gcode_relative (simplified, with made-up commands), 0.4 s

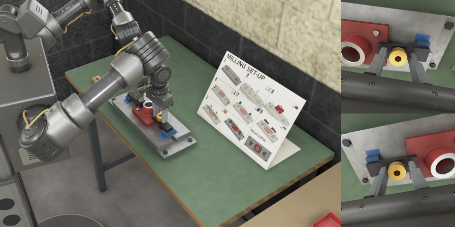R 497 -6 90, 0 -1 -100, -31 95 -1, 42. L 456 152 90, 0 0 -100, -14 99 0, 45. Base. Camera 108 -1228 1163, 26 73 -64, 94 -34 -1

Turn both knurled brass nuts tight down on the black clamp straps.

T1 G91 G1 X0.1 Y-0.4 Z-0.4 A0.1 B0.0 C-2.7 S23.1
T2 G91 G1 X-0.7 Y0.2 Z0.0 A0.0 B0.0 C-2.7 S0.1
